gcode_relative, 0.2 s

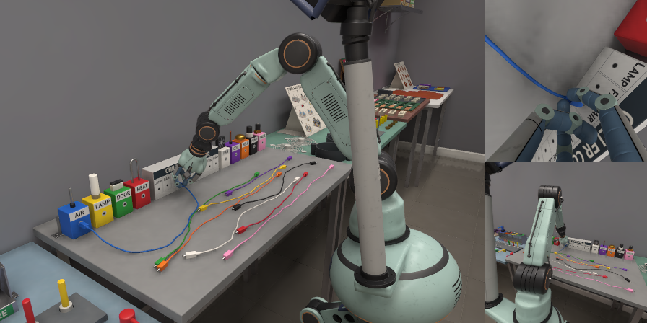R 553 119 860, 47 0 -88, 88 0 47, 17, tips 0 28 102, 10 4 146, -10 1 145. Base. Camera -253 933 1354, 53 -77 -34, -82 -57 1

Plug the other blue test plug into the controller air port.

G91 G1 X0.0 Y0.0 Z0.0 A0.0 B0.0 C0.0 S19.9
M100 (index) -1.0 1.3 0.7
M100 (middle) -0.1 5.6 0.9
